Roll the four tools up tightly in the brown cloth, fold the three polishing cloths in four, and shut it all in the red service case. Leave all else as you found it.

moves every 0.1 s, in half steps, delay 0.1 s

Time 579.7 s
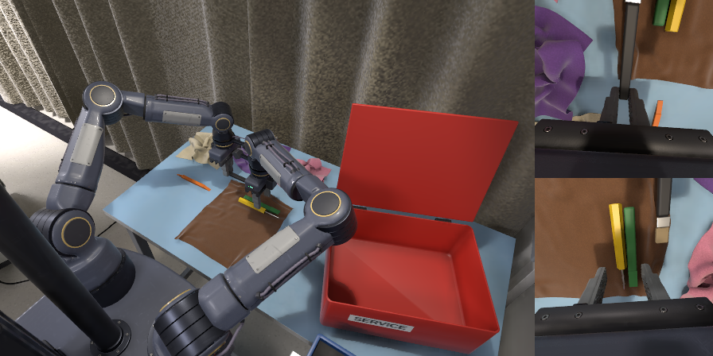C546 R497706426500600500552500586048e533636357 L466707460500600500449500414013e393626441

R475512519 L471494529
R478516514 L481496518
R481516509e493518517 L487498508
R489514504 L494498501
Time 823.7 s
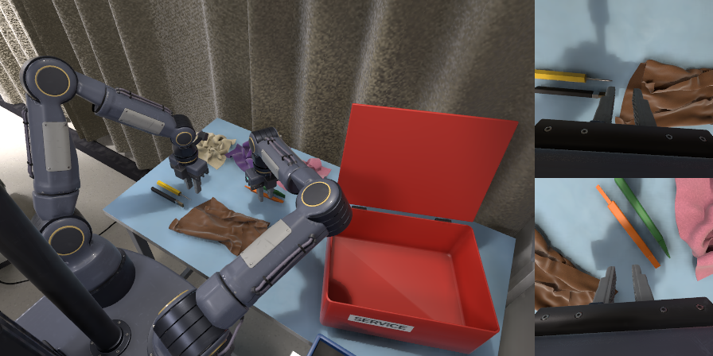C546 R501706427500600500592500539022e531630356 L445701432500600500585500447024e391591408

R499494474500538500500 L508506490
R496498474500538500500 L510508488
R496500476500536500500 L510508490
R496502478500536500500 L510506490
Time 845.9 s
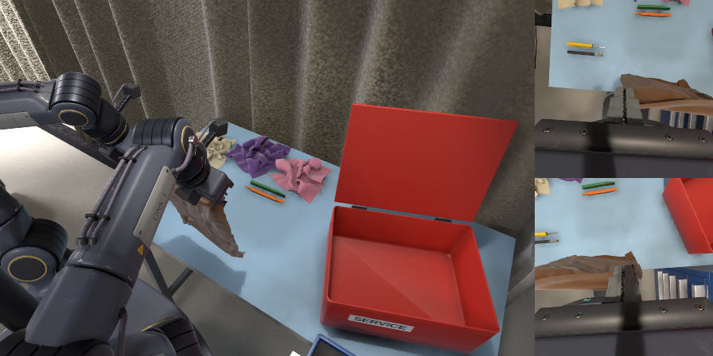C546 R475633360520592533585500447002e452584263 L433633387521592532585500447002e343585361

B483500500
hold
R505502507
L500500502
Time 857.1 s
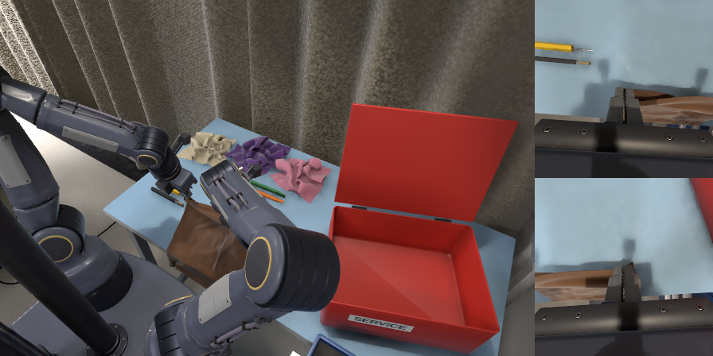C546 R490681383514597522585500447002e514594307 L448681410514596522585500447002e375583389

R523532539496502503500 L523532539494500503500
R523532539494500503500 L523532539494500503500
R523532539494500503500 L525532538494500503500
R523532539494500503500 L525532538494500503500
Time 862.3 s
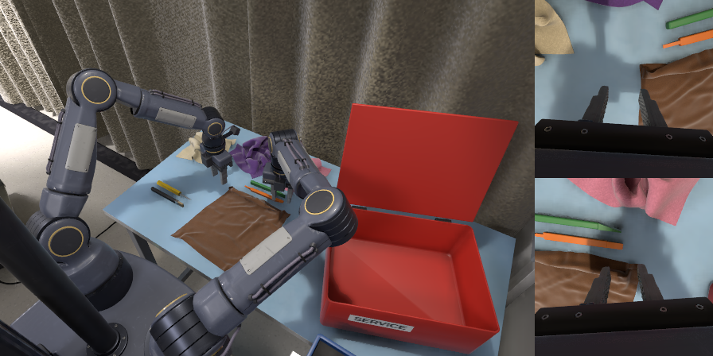C546 R513705427500600500598500479042e531631352 L459705449501600500561500421046e399604421

R492486512500462500500 L449486497500538500503
R492486512500462500500 L449486497500538500500
R493486509500464500504 L449486497500538500500
R493488509500464500500e498512511 L451490496500536502500
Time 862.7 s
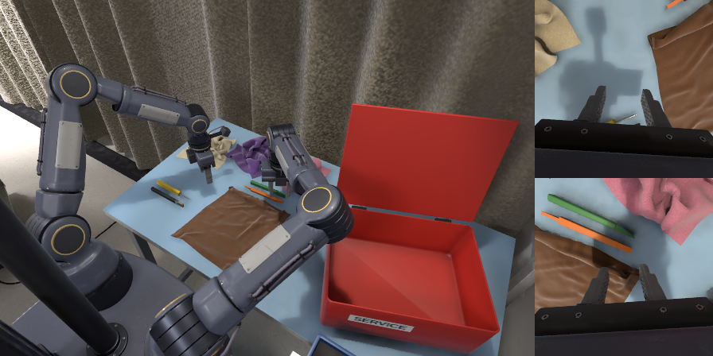C546 R512702429500600500600500506046e530631354 L449703449501600500537500407049e390601420

R492490512500462500500 L450492494500536502504
R490494512500462500500 L452496492500536500500
R490496512500464500503 L454500492500536500500
R490500514500464500500 L458506491500534500500
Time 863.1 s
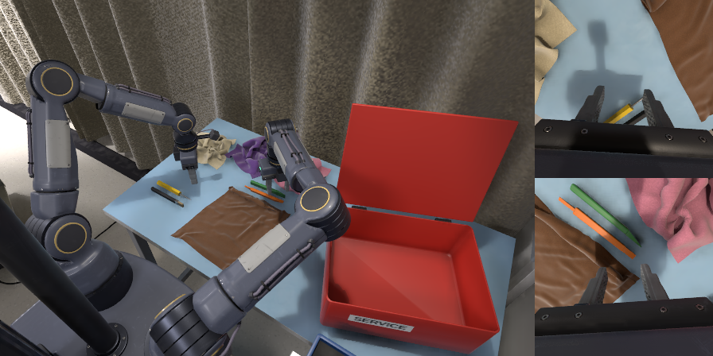C546 R510701431500600500596500529049e530633355 L441702448501600500516500401053e383599418

R493502516502462500500 L458508491500534500504
R490504514502462500500 L460508491500536500500
R490502512500462498503e495518517 L457508489500536500500
R490502514500462498500 L458508491500534500500
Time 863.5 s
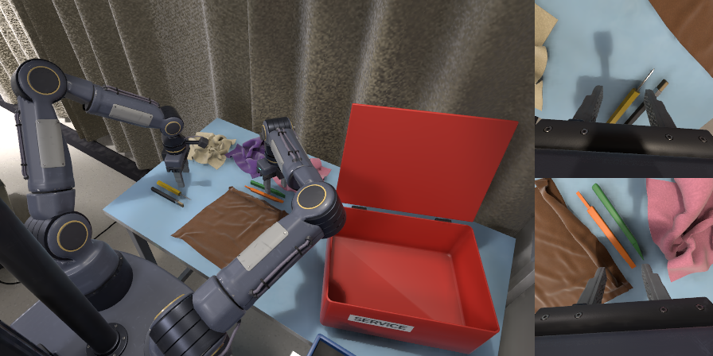C546 R508702435500600500583500556052e528635359 L431704446500600500487500401057e376598417

R492504514500464500500 L458508491500534500504
R490504514500464500500 L457510489500536500500e469502495
R490502514500462500500 L457508489502536500500e469502495
R490500514500464500500 L460508491500532500500e475500494
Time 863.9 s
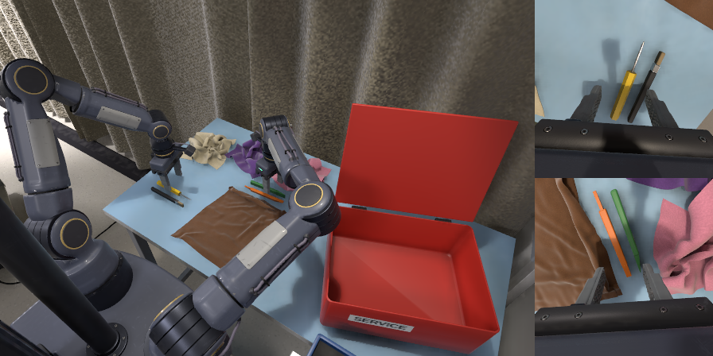C546 R507703438500600500565500576052e526638363 L422706445501600500463500407061e369597415

R494500511502468500503 L464506492500530500500e481498493
R495502507502476500500 L472506493500524500500e485500495
R495502505500482500500 L483502495500516500500
L491502495
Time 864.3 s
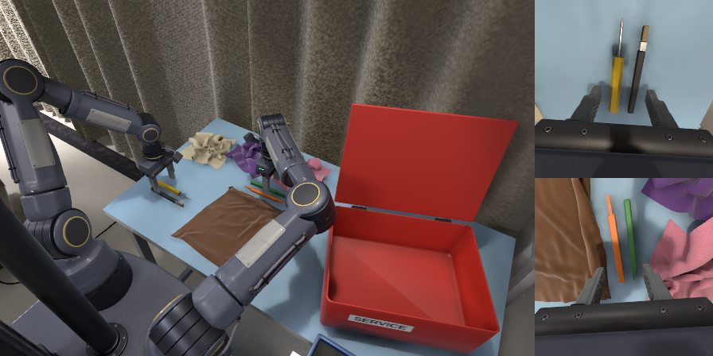C546 R506703440500600500550500587052e525639365 L417707443501600500447500415061e366597413

R500498500500498500503
hold
hold
hold
hold
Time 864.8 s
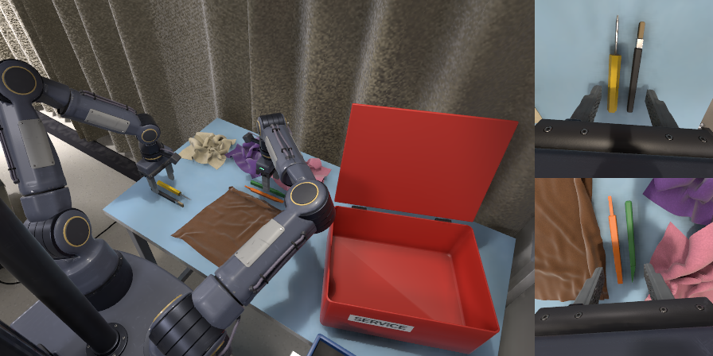C546 R506703441500600500549500587055e525639365 L416708443501600499447500415061e365597413

L500498498
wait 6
R496504501500500500493 L502500498
R495508505 L502504498502502502497
R492514512 L500510498
R491518516500498500500 L500512498
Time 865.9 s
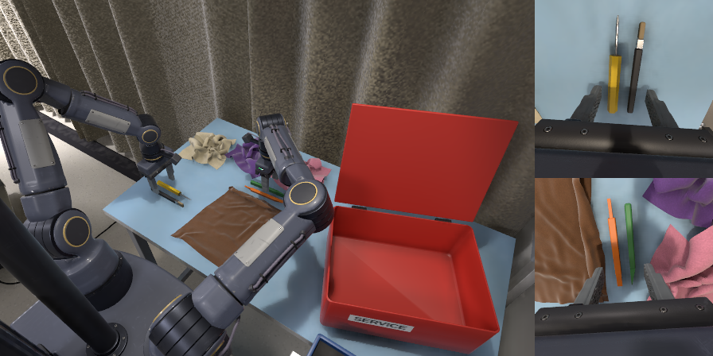C546 R505705442500600500549500587054e524641366 L416709443500600500446500416061e366597414

R487522517 L502514500
R487522517500498500493 L502514500
R490520514 L500514500
R493520509502500500493 L500514500
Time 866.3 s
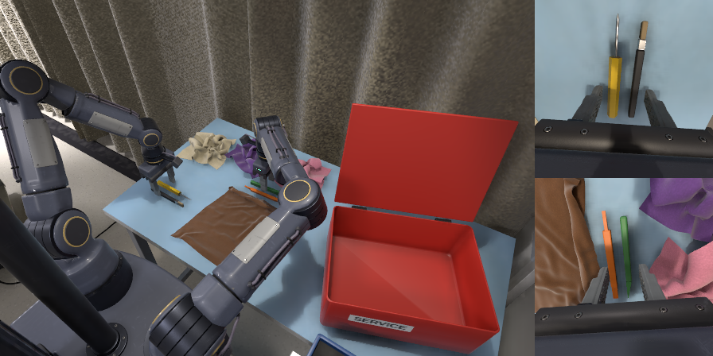C546 R502710446500600499548501588041e521644370 L417712444500600500446500416058e367599416

R497516505 L500514498
R500516500500500500493 L500512498
R502516498 L500512498
R500516498500500500495 L500512498
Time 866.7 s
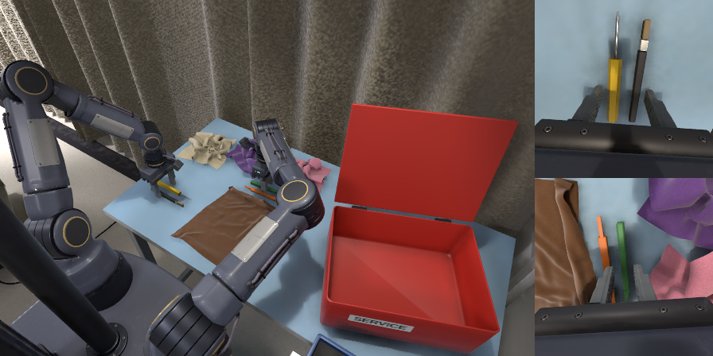C546 R502713447500600500548500588027e521646371 L417715444500600500446500416058e368600418

R500512498 L502510498
R500508498 L500506498
L500502498
hold
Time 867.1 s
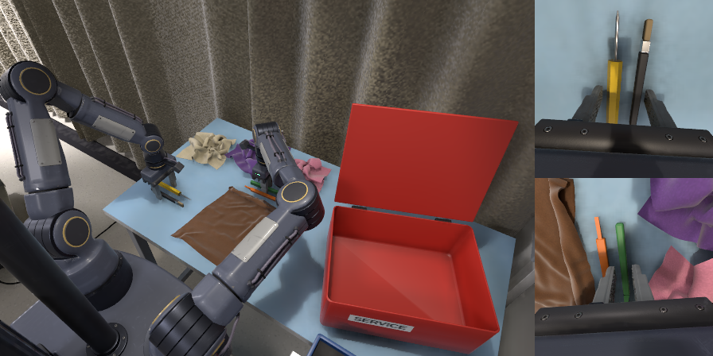C546 R502715447500600500548500588022e521646371 L417717444500600500446500416058e369601419

hold
R500502498500500500497 L500498498500500500497
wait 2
R500502498502500500497 L500498498500500500497
hold
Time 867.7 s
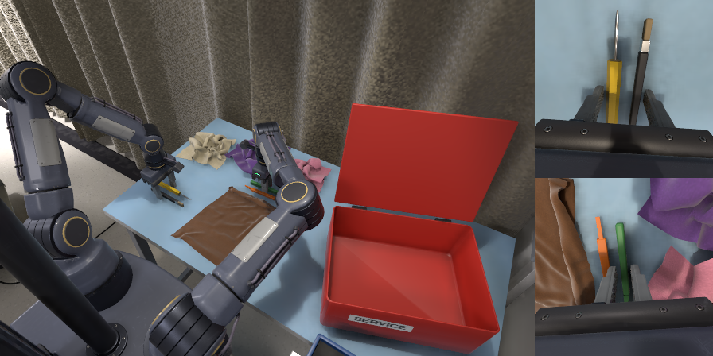C546 R502715447500600500548500588016e521646371 L417717444500600500446500416052e369601419

L500498498500500500497
hold
L500500498502500500497
hold
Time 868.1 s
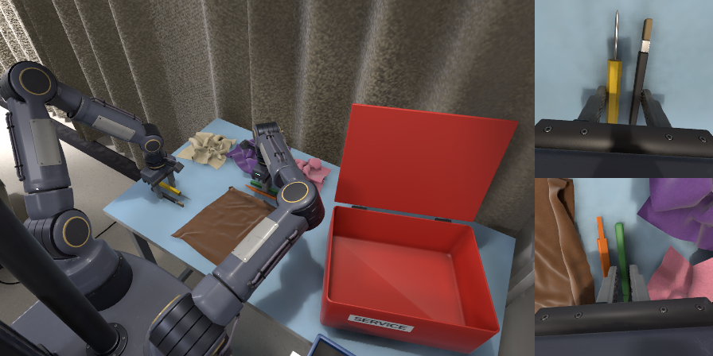C546 R502715447500600500548500588016e521646371 L417716444500600500446500416046e369601419

L500498498500500500497
hold
L500498498500500500497
hold
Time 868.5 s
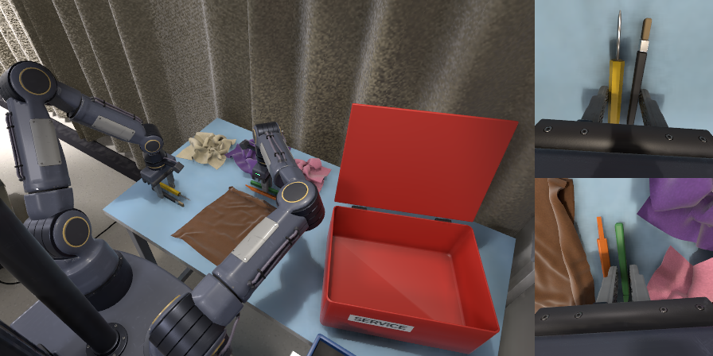C546 R502715447500600501548500588016e521646371 L417717444500600500446500416040e369601419

hold
R499502496500500500497 L500500498500500500497
L500500498500500500497
R499502496500500500497 L500498498500500500497
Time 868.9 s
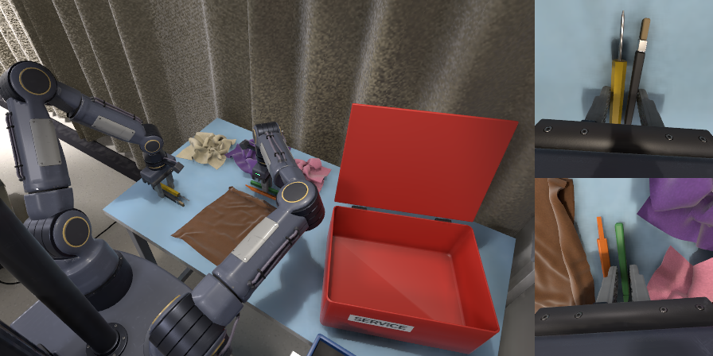C546 R502715447500600501548500588016e521646371 L417717444500600500446500416037e369601419

hold
R500502498500500500497 L500498498500500502497
hold
R500500498500500500497 L502498498500500500497
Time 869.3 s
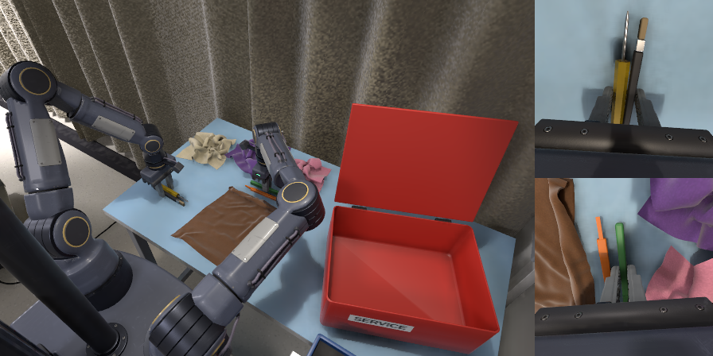C546 R502715447500600500548500588010e521646371 L417717444499600500446500416031e369601419

hold
L500498498500500500497
hold
L500500498502500500497
L500500498502500500497
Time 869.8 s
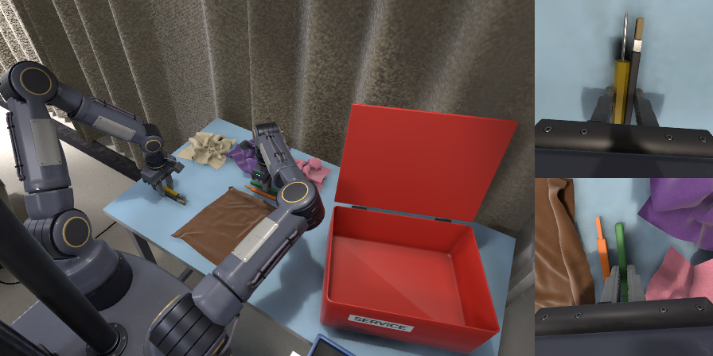C546 R502716447500600500548500588009e521646371 L417717444499600500446500416028e369601419

L500498498500500500497
L500498498500500500497
L500498498500500500497
L500498498500500500497
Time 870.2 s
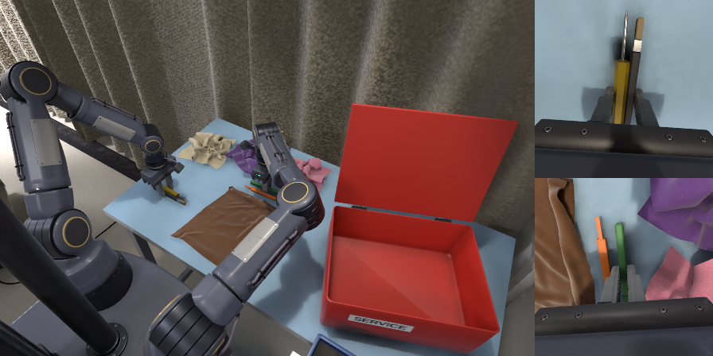C546 R502716447500600500548500588009e521646371 L417717444500600501446500416028e369601419

L500498498500500500497
L500500498500500500497
L500500498500500500497
hold
hold
hold
hold
hold
hold
hold
hold
hold
hold
hold
hold
L500498498500500500497
hold
L500498498500500500497
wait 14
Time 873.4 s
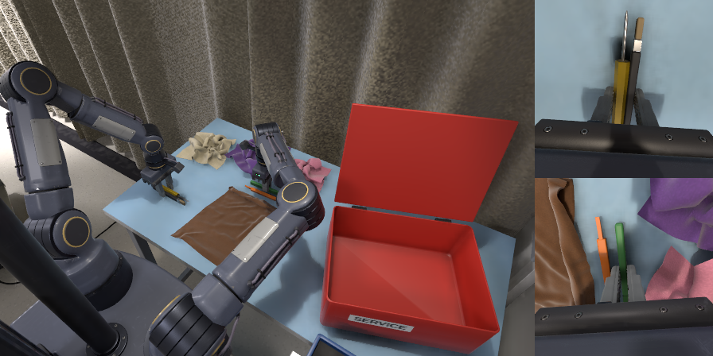C546 R502716447500600500548500588009e521646371 L417717444499600500446500416028e369601419

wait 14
L502498498502500500497
L502498498502500500497
L500498498500500500500
L498500498500500500497
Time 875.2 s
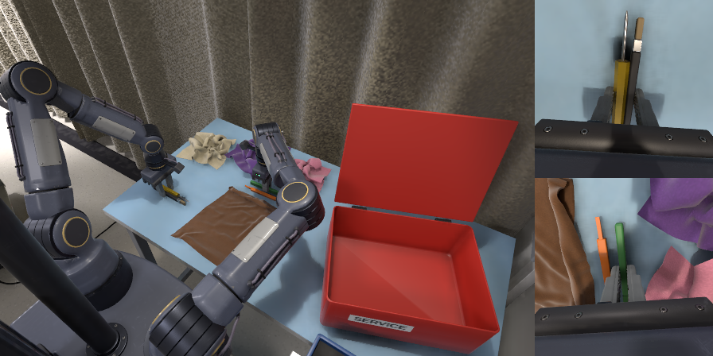C546 R502716447500600500548500588009e521646371 L417717444499600501446500416028e369601419

L500500498500500500497
hold
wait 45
R499496496 L500496498
R499492496 L500494498
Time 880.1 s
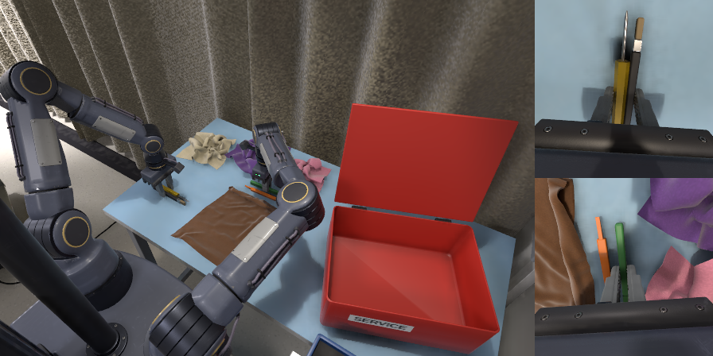C546 R502716447500600500548500588009e521646371 L417717444499600501446500416028e369601419

R501484496 L500492498
R501480496e500500502 L502488498500500498497
R501476496 L502486500
R503476493500500500500 L504486499
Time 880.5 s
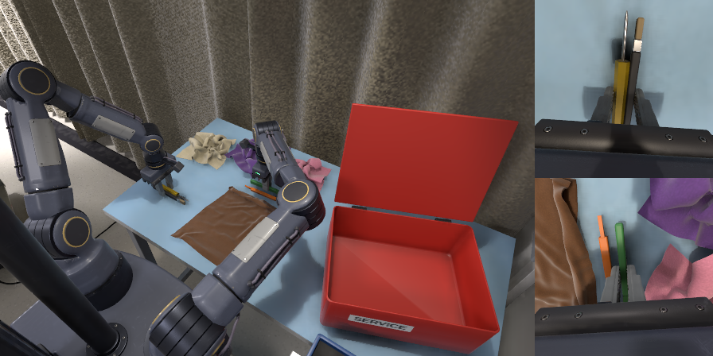C546 R502713446500600500548500588009e521645371 L417715444500600500446500416028e368600418

R506476487 L510488498
R508480478 L519488495
R515484467500502500500 L533492492
R519486458500504500500 L547494490
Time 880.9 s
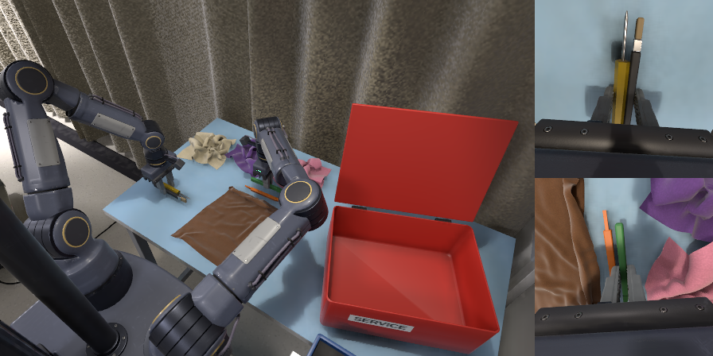C546 R503709444500600500548500588009e524642367 L419713444500600500446500416028e370600418

R522488451 L557496488
R524488449500504500500 L559496488
R523486447e531488456 L557496488
R523488447498504500500 L557496490
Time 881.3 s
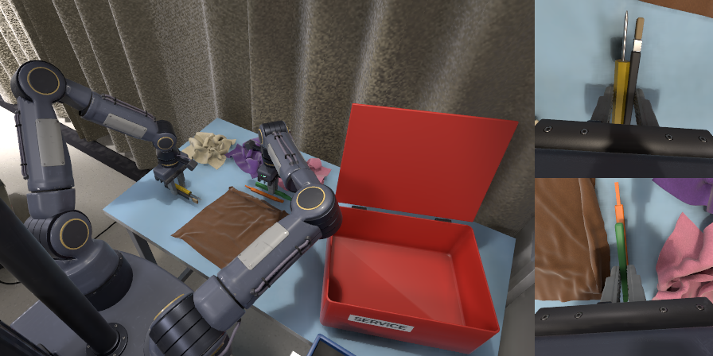C546 R508706434500600500551500586009e530638358 L431712442500600500446500416028e377601421

R523488447498504500500 L559496490
R522488450500504500500 L559496488
R518490454 L556498486
R517492456500502500500 L556498486
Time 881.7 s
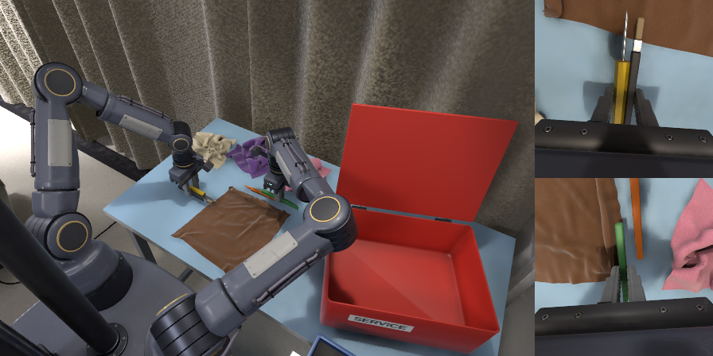C546 R513704424500600500553500585009e535634348 L443712440500600500446500416028e385604423

R512492463 L554498486
R508494466 L556498484
R505496469 L554498482
R505494469e510498476 L558498482500500500497
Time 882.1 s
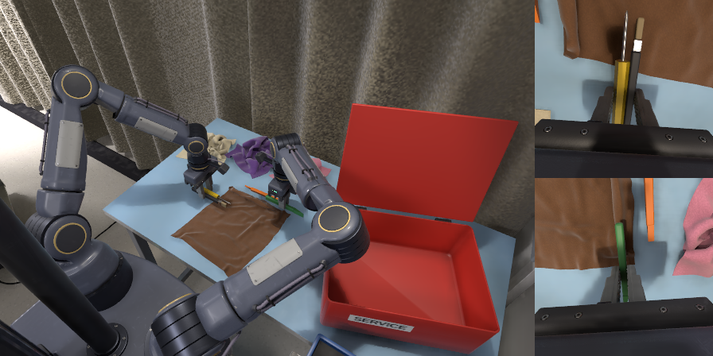C546 R515703418500600500553500585009e537632343 L453712437500600500446500416028e391606424

R505494471 L556498482
R505496471 L556498482500500500497
R505496471 L554498484e540522507
R505494471 L554498484
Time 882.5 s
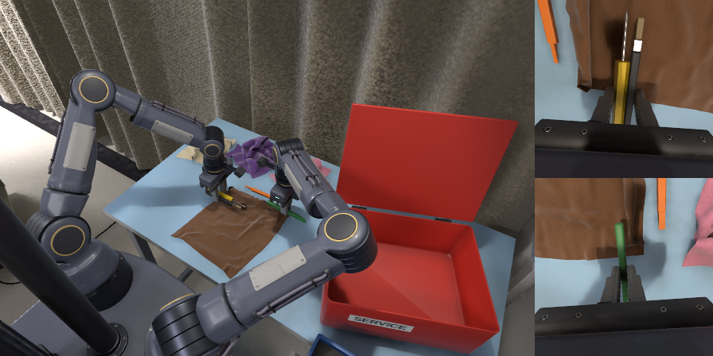C546 R516702412500600500553500585009e539631337 L465712434500600500446500416028e401609425

R505494471 L554500484500500498500
R505494471 L554500482
R503494473 L552500483500500498497
R502496475 L546500484500500500497
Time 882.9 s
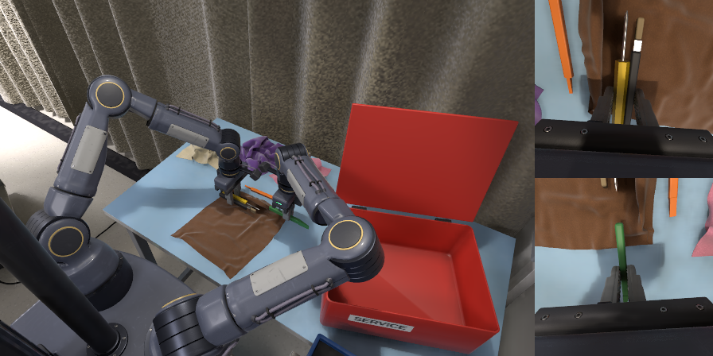C546 R518701405500600500553500585009e540628330 L478712431500600500446500416028e411613425

R501496482 L534504488500500500497
R498498488 L525508490500500500497
R497498494 L511512494
L505512495
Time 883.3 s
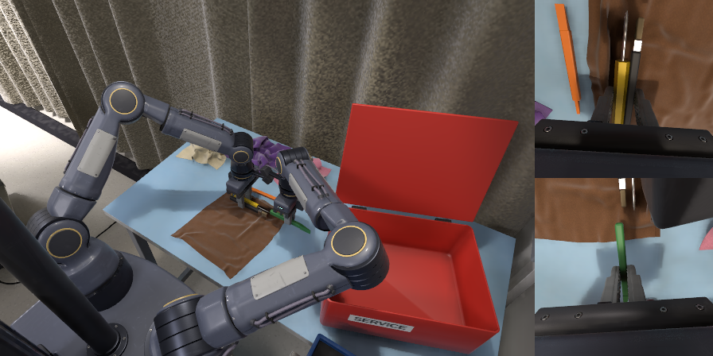C546 R519701402500600500553500585009e540627328 L485713429500600500446500416028e416616424

L500510498502500498497
L498508498502500498497
L498506498
L498504500500500500497
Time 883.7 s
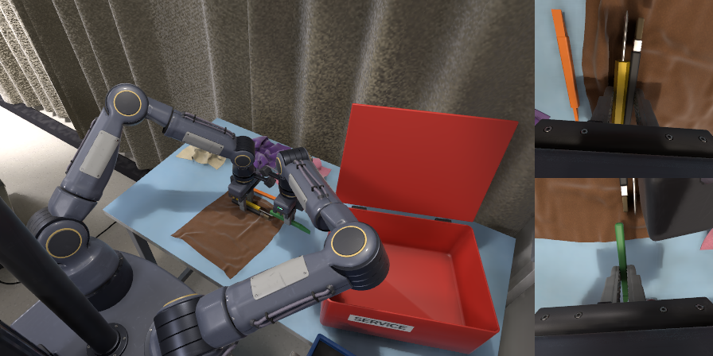C546 R518701402500600500553500585009e540627328 L485715428501600501446501416028e418617424

L498502500498500500497
L496502499498500500497
hold
L498502498
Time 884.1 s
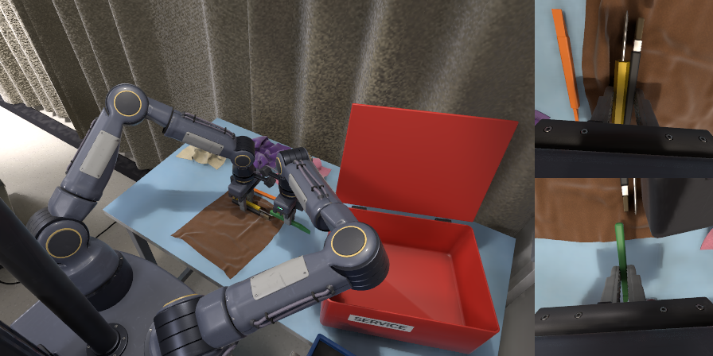C546 R518701402500600500553500585009e540627328 L485716428501600500446500416028e417617424

hold
hold
L498498498500500500510
L498498498500500500508
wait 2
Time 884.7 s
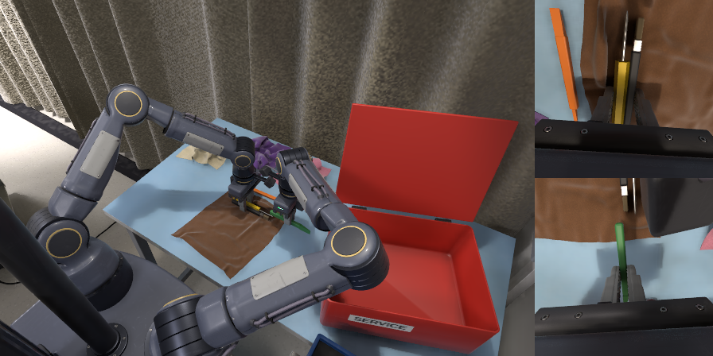C546 R518701402500600500553500585009e540627328 L485716428500600500446500416028e418617425

hold
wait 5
L496500501
hold
hold
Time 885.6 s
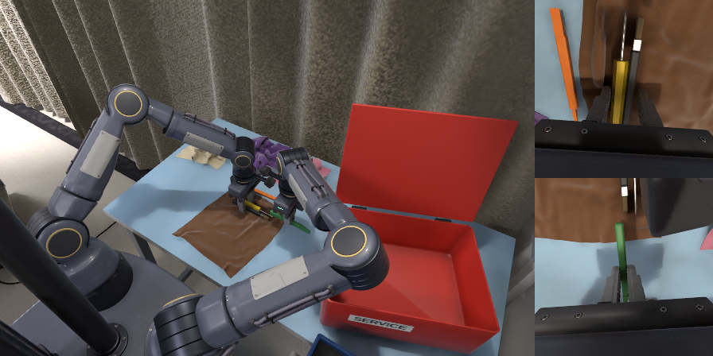C546 R518701402500600500553500585009e540627328 L485716428500600500446500416036e417617425

L498498498
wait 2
L498496498
L498492498
R496498501 L498484498
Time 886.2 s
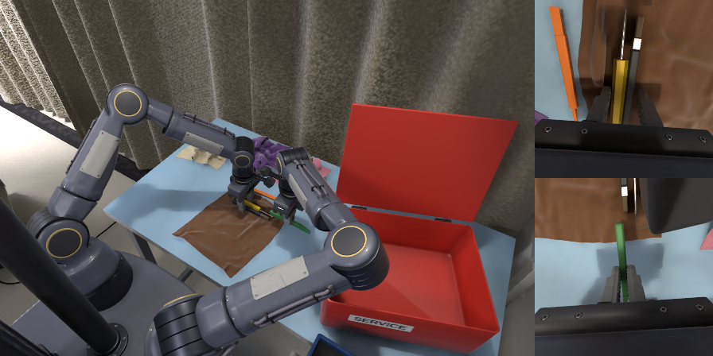C546 R518701402500600500553500585009e540627328 L485715428500600500446500416036e417617424

L498478500502500500500
R494498501 L498474500
R492500501 L496472501500500500497
R485500507 L487474506
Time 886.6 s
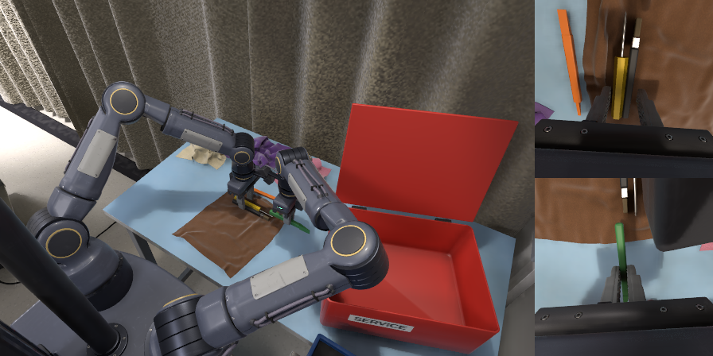C546 R518701402500600500553500585009e540627329 L485711428500600500446500416036e416615423

R476502512 L476474514500500500497
R463504521e496512533 L463478523
R452506527e493516542 L454480528500500500497
R447506532 L447482534500500500497
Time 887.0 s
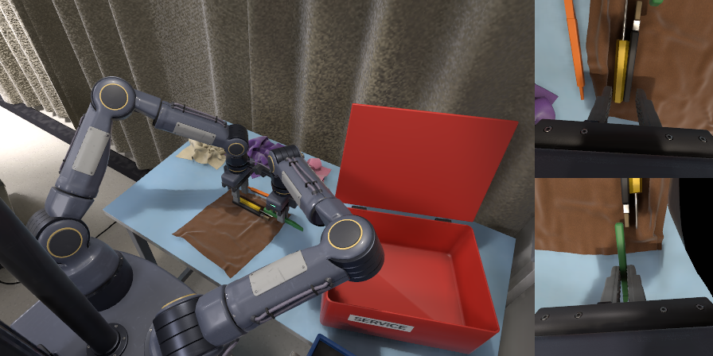C546 R511702406500600500553500585009e539629334 L479706432500600500446500416030e409611424

R445506532 L443482536500500500496
R445504532 L443482536
R444506530 L445482536
R448506529e484516547 L449484533
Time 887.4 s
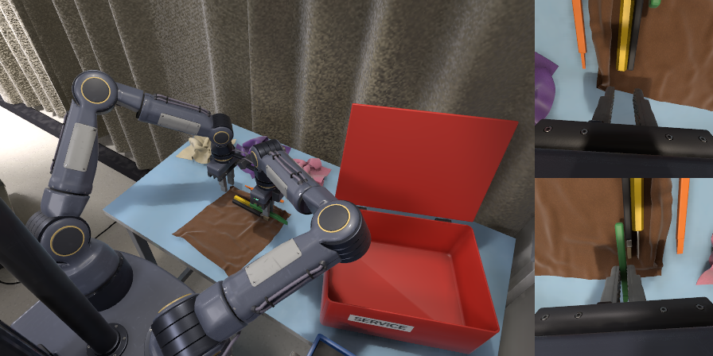C546 R500704413500600500553500585009e535630345 L467703440500600500446500416026e399608425

R452508527 L454486528
R459510523 L465490522
R465512520 L474494515
R473512517 L479496510
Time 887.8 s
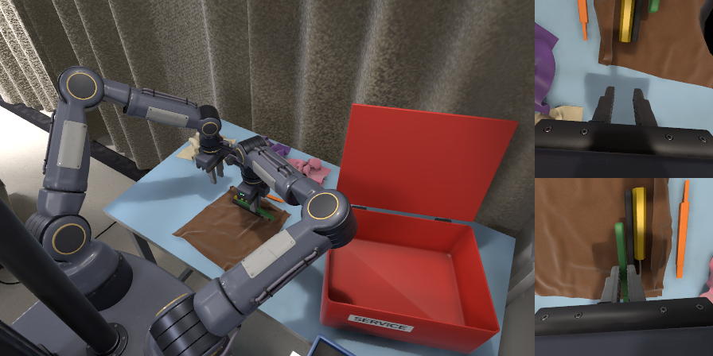C546 R492706418500600500553500585009e531632353 L460701445500600500446500416026e393606425

R476512512 L485496507
R483508507 L490498504
R487506506 L492500503
hold
